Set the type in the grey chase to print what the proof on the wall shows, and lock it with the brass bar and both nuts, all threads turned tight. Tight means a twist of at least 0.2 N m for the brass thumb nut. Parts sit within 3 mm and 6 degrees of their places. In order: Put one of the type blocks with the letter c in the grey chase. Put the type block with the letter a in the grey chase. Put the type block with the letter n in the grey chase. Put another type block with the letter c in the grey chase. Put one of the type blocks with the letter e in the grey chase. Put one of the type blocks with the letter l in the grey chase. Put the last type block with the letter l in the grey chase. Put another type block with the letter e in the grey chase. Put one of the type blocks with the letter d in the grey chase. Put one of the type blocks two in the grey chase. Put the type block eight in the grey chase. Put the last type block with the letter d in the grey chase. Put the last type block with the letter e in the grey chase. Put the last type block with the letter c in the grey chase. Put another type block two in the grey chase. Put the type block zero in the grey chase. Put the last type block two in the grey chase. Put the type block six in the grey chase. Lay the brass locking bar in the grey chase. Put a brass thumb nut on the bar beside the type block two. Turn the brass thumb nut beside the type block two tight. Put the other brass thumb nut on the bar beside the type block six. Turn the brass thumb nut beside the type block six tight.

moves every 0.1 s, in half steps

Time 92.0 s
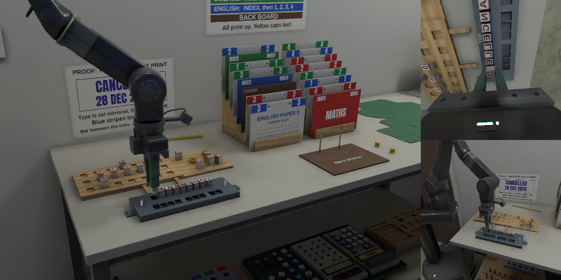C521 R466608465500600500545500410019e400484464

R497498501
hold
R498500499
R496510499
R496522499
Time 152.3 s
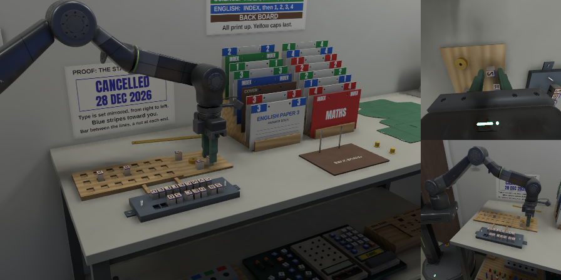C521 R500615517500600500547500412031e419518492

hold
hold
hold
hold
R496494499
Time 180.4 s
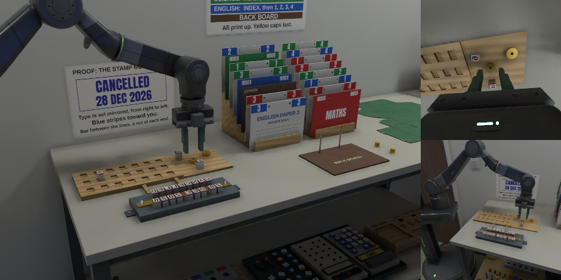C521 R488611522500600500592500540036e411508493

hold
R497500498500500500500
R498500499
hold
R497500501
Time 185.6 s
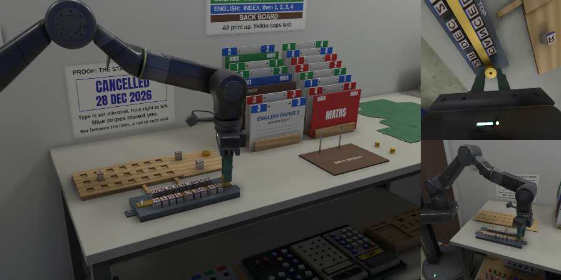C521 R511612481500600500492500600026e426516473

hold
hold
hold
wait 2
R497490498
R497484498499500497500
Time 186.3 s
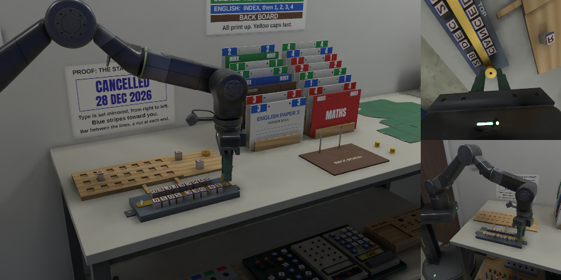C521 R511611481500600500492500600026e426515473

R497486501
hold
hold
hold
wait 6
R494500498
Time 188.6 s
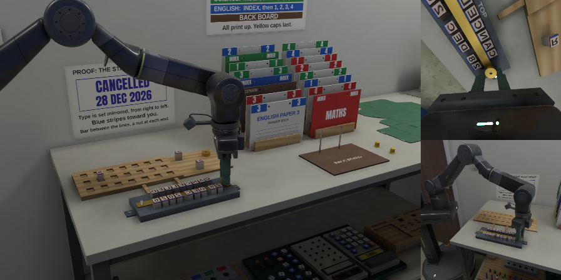C521 R510614481501600500492500600026e426515473

R497500501500538500500
R497498501500578500500
R497498501500598500500
R497498501502604501500
R497498501502608501500
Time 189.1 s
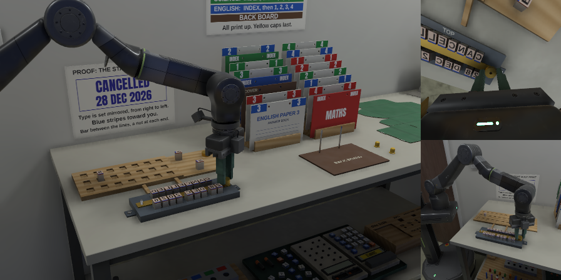C521 R510614480501600500555500583026e426515473

R497498501500608500500
R497498501500608500500
R497498501500608500500
R497498501500608500500
R497498501500608500500
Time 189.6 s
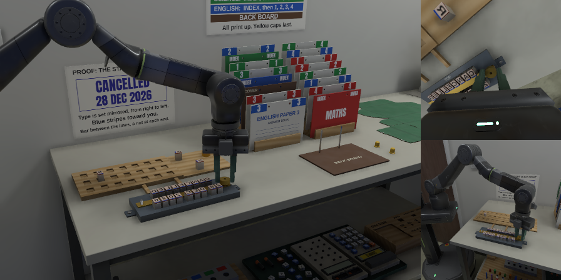C521 R509614480500600500599500488026e426515473

R497498501500608500500
R497498501501608498500
R499498502501608498500
R500498500500608500500
R500498500500608500500
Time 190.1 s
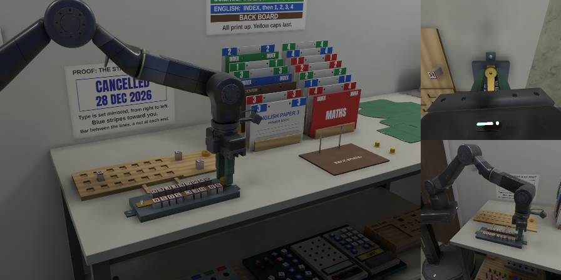C521 R509614481500600500543500410026e426515473

R500498500501608498500
R500498500501608498500
R500498500501608498500
R500498500501608498500
R500498500500608500500
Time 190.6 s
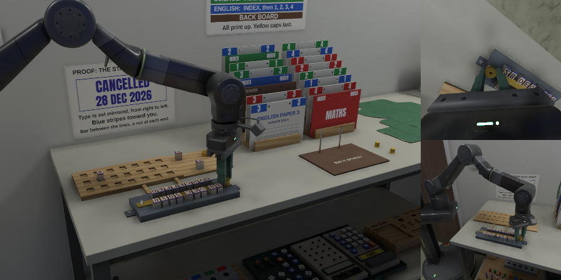C521 R509614481500600500448500415026e426515473

R498498499500608500500
R498498499499608497500
R498498499499608497500
R498498499500608500500
R498498499500600500500
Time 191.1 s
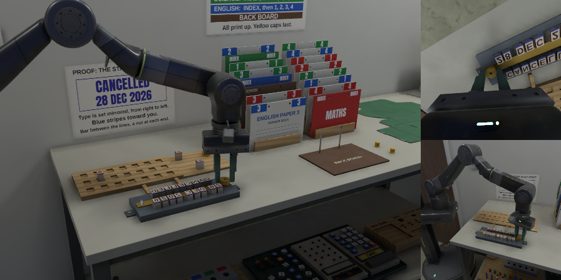C521 R510614481500600500400500498026e426515473

R498498499501584498500
R498498499501550498500
R498498499500518500500
hold
hold
R498498499498500499510
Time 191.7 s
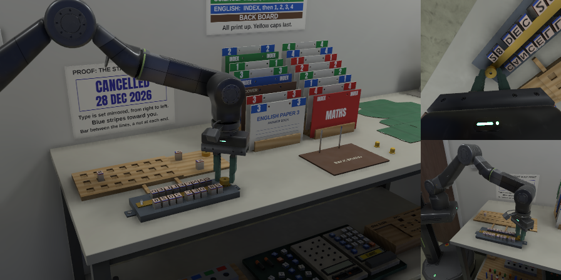C521 R510614481500600501404500528026e426515473

R498498499498500499505
hold
hold
hold
hold
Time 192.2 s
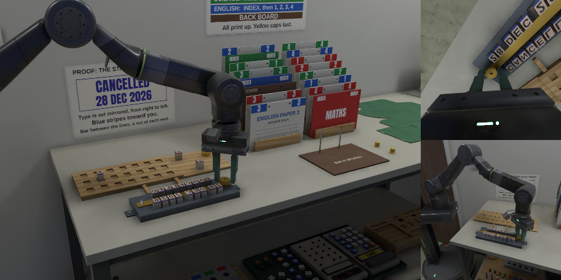C521 R510614480500600500404500529031e426515473

R497496501500492500500
R497490501500460500500
R496486499500426500500
R496488499500404500500
R497494501500394500500
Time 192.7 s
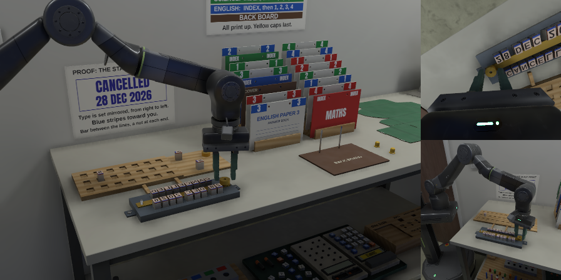C521 R509612480500600500402500482031e425514473

R500498500500390500500
R498498499500390500500
R497498501500392500500
R497498501500392500500
R497498501500390500500
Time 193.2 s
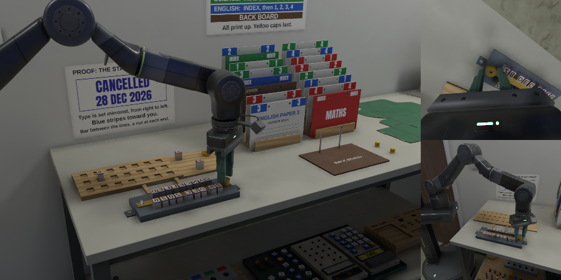C521 R510612481500600500464500407031e425515473

R498498499500390500500
R498498499500390500500
R496498499500390500500
R496498499500392500500
R497496501500392500500
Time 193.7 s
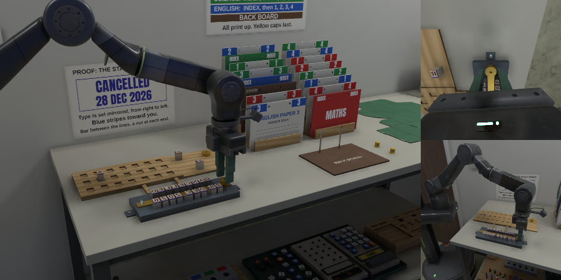C521 R509612481500600500560500420031e425514473

R498498499500390500500
R497498501500390500500
R497498501501390498500
R497496501501390498500
R498496499498392499500
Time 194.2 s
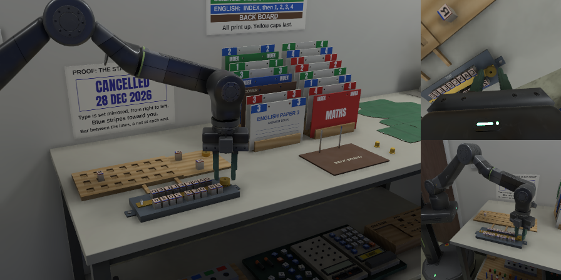C521 R510612481500600501600500510031e425514472

R498498499498392499500
R497498501500390500500
R497498501500390500500
R497498501500390500500
R497498501500394500500
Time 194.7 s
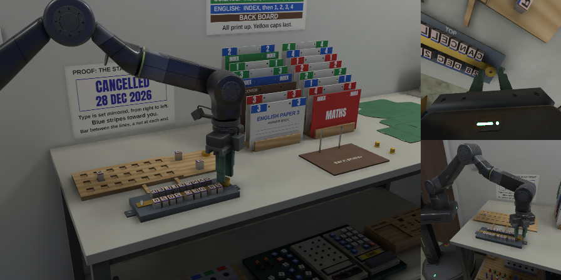C521 R510612481500600500553500585031e425515473

R498498499500406500500
R498498499501422498500
R497504498501454498500
R496508499500484500469
R497508501
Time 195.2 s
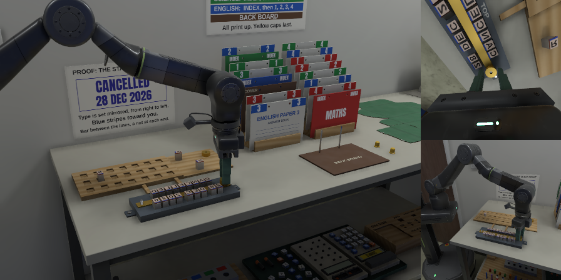C521 R510614480500600500489500599031e426515472

hold
hold
hold
hold
R496498499500506500500
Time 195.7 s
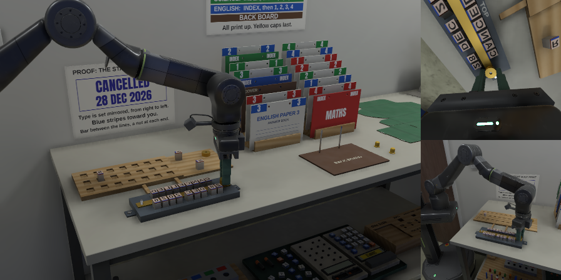C521 R510614481500600500490500599024e426515473

R496498499500538500500
R496498499500574500500
R497498501500598500500
R497498501500606500500
R497498501500608500500
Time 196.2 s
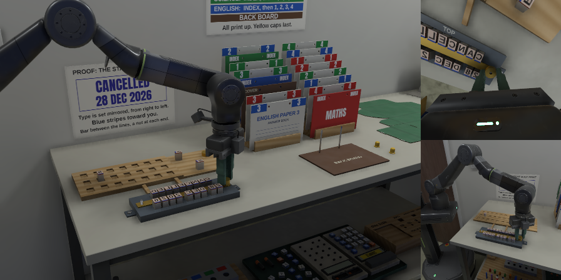C521 R510614480500600500561500579024e426515473

R497498501500610500500
R497498501500610500500
R497498501500610500500
R497498501500610500500
R497498501500608500500
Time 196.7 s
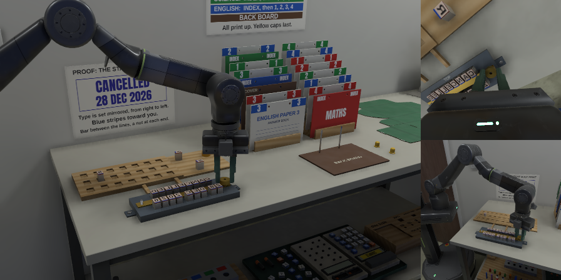C521 R509614480500600500599500489024e426515473

R497498501500608500500
R499498502500610500500
R499498502500610500500
R499498502501608498500
R500498500501608498500
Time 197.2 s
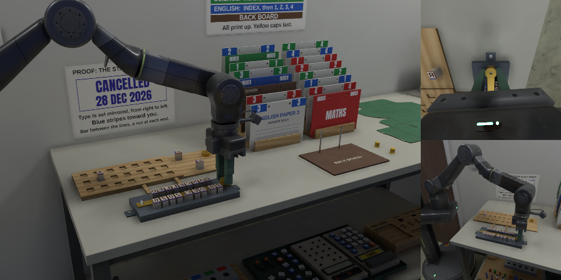C521 R509614480500600500544500410024e426515473

R500498500501610498500
R500498500501610498500
R500498500501610498500
R500498500501610498500
R500498500500608500500
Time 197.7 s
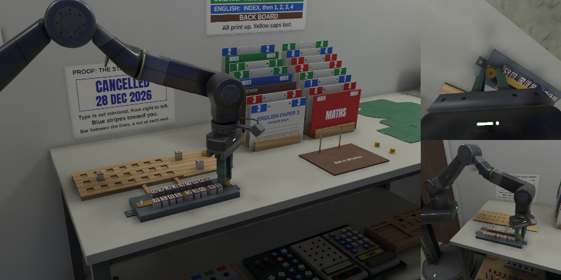C521 R509614481500600500446500416024e426515473

R498498499500608500500
R498498499501608498500
R498498499501600498500
R498498499500584500500
R498498499500550500500
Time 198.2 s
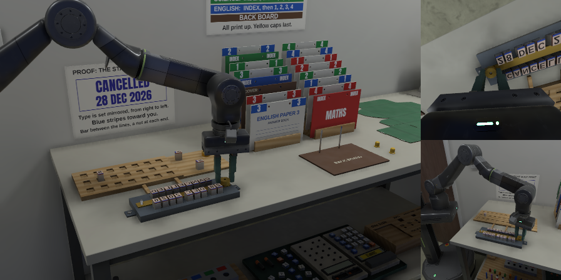C521 R509614481500600500401500487024e426516473

R498498499499518497500
hold
R498498499500500500500
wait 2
R498498499500500500510
R498498499500500500507
hold
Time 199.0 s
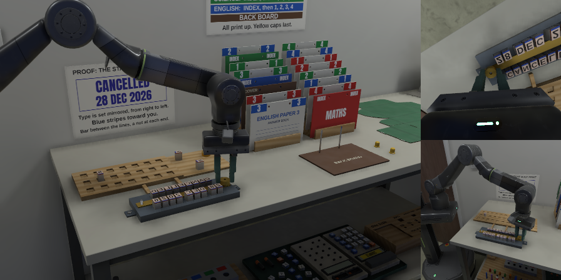C521 R509614481500600500400500490024e426516473

hold
hold
hold
R497496501
R497490501
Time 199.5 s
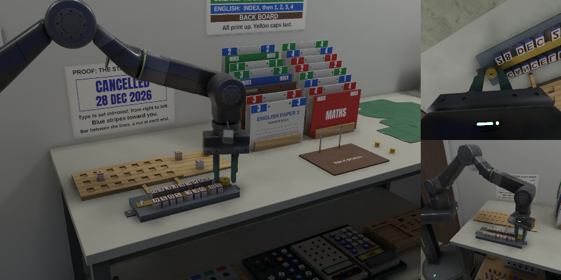C521 R510614481500600500400500490031e426516473

R497484501499494497500
R497486501499462497500
R496494499500426500500
R498498499499402502500
R498498499500394500500
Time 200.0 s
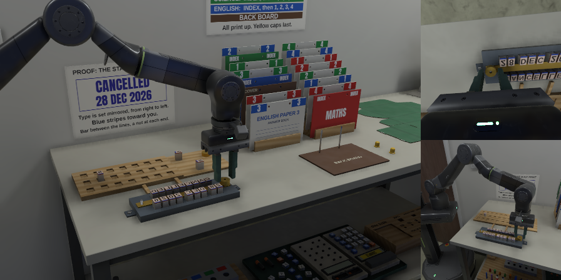C521 R510612480500600500416500446031e425515473

R497496501500390500500
R496496499500390500500
R497498501500390500500
R498498499500390500500
R498498499500390500500
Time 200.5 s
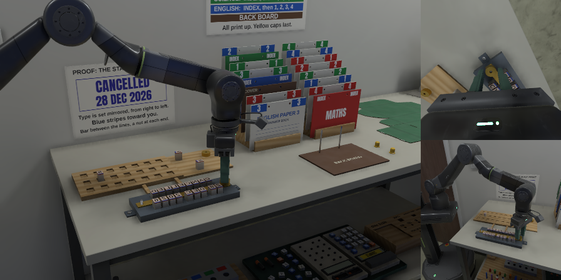C521 R510612481500600500502500400031e425514473

R497498501500390500500
R497498501500392500500
R497498501501392498500
R498498499501390498500
R498498499498390499500
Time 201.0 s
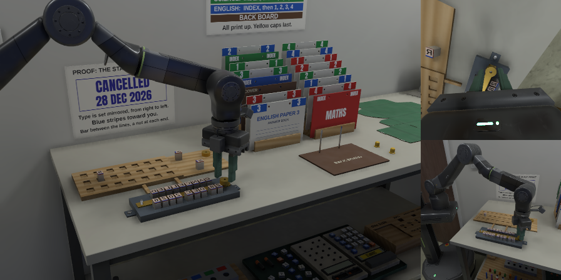C521 R510612481500600501586500449031e425514472

R497498501498390499500
R497498501500390500500
R498496499500390500500
R498498499500390500500
R497498501500390500500
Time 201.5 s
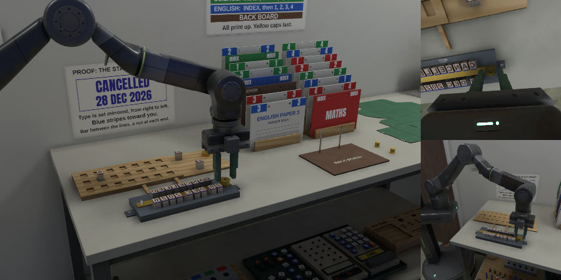C521 R510612481500600500588500547031e426515472

R496498499500390500500
R496498499501390498500
R497498501501392498500
R498496499498404499500
R497498501498424499500
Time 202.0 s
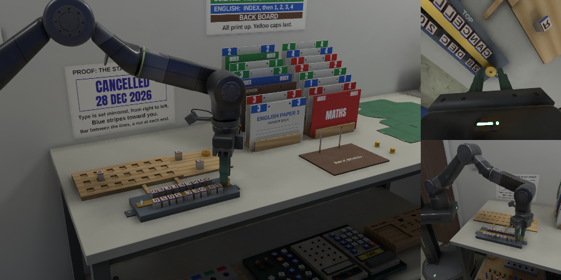C521 R510612481500600500518499598031e425514473

R497504501500456500500
R497510501500484500469
R498508499
hold
hold
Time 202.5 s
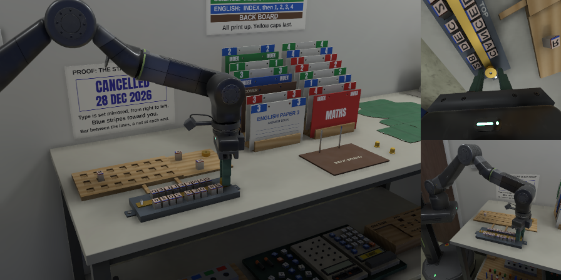C521 R510614481500600500490500600028e426515473

hold
hold
R496498499500506500500
R496498499500538500500
R497498501500576500500
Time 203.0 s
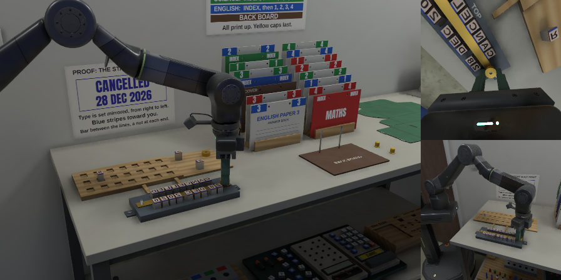C521 R510614481500600500509500600024e426515473

R497498501500602500500
R497498501501612498500
R497498501501616498500
R497498501500618500500
R497498501502620501500
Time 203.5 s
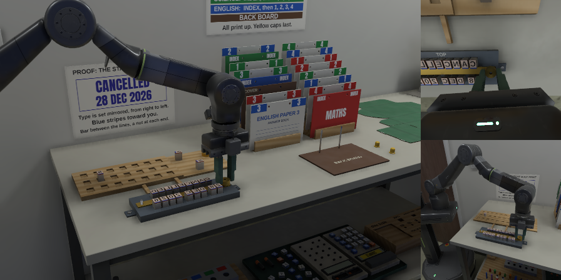C521 R510614480500600500591500541024e426515473

R497498501501620498500
R497498501501618498500
R497498501500618500500
R499498502501618498500
R499498502501618498500
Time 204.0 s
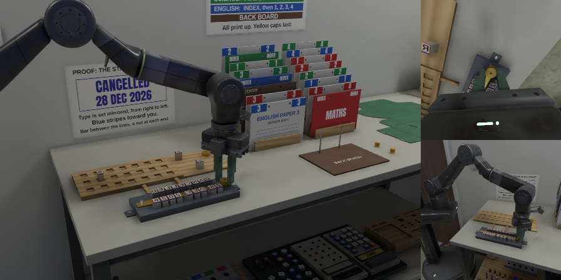C521 R509614480500600500578500438024e426515473

R499498502501618498500
R500498500501618498500
R500498500501618498500
R500498500501620498500
R500498500501620498500
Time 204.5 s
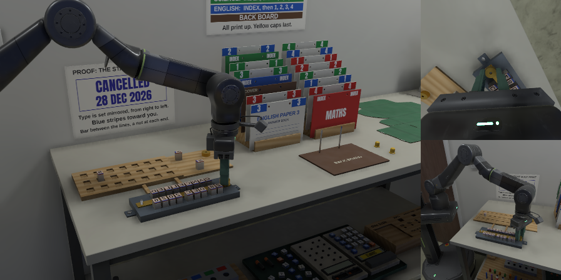C521 R509614481500600500479500402024e426515473

R500498500501618498500
R500498500501618498500
R498498499500618500500
R498498499500618500500
R498498499500618500500
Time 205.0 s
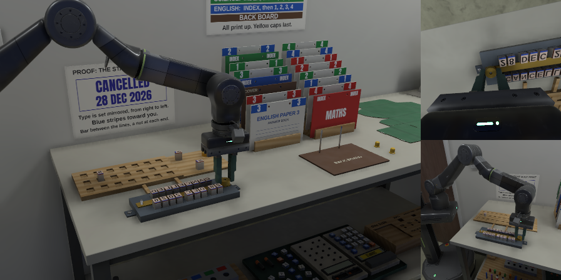C521 R509614481500600500404500473024e426515473

R498498499500618500500
R498498499500616500500
R498498499500606500500
R498498499500588500500
R498498499500550500500
